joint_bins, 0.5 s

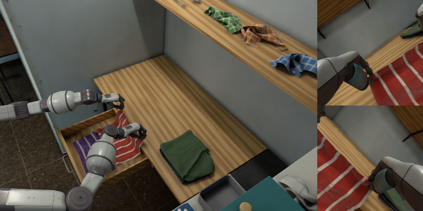R joints 89 26 -80 80 6 -59 66, 962 -72 885, 43 -19 -88, 90 11 42, 0, tips 18 53 153, 30 64 155, 7 64 156. L joints 66 32 -37 81 23 -43 26, 965 229 891, 42 -5 -91, -90 14 -42, 0, tips 22 -54 151, 31 -69 154, 5 -64 152. Torso joints 471. Base. Camera 482 -986 2212, 39 59 -71, 85 -53 2

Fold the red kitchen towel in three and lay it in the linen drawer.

121 132 124 138 116 124 139 0 128 128 128 128 128 128 128 128 128 114 131 132 138 118 133 135 0 128 128 128 128 128 128 128 128 128 128 128 128 128
